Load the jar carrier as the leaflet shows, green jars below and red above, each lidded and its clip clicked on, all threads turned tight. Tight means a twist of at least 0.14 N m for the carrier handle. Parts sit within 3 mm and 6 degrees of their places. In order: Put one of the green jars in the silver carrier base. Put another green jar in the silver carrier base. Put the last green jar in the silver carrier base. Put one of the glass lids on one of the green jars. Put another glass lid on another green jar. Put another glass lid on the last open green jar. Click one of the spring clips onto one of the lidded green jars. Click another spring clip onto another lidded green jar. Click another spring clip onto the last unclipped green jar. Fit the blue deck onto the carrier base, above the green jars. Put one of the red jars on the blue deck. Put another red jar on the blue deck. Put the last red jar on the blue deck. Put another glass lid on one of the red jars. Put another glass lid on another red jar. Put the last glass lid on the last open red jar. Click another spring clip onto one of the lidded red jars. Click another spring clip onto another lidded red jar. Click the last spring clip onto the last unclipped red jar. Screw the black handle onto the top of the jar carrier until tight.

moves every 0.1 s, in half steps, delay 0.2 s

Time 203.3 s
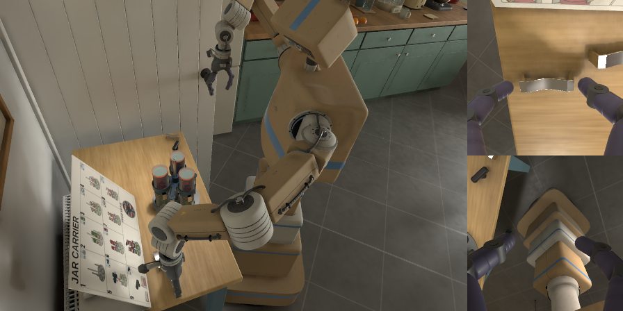C544 R503667514500600500577500564064t500459646i500540647e524580563 L477731345500600500460500592069t500543646i500458647e521629335

hold
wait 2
Lt500495500i500505500
hold
Lt500495500i500505500
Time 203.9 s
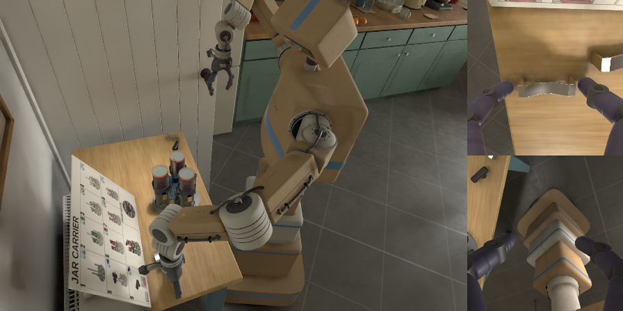C544 R503667514500600500577500564064t500459646i500540647e524580563 L477732345500600500460500592068t500543646i500458647e521629335

Lt500495500i500505500
Lt500495500i500505500
Lt500499500i500505500
Lt500488498i500518497
Lt500476493i500535489
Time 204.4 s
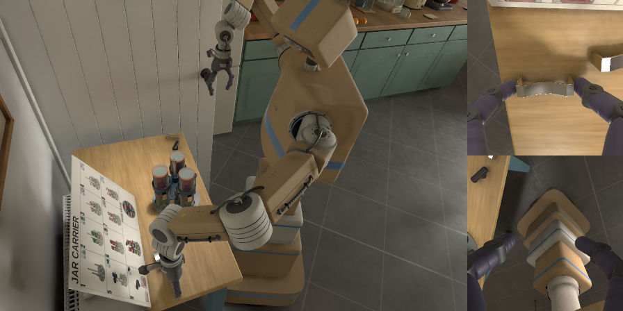C544 R503667514500600500577500564064t500459646i500540647e524580563 L477732345500600500460500592056t500537646i500465647e521629335

Lt500465487i500547479
Lt500466488
L503482505t500466488i500548478
L501454508
L496428520
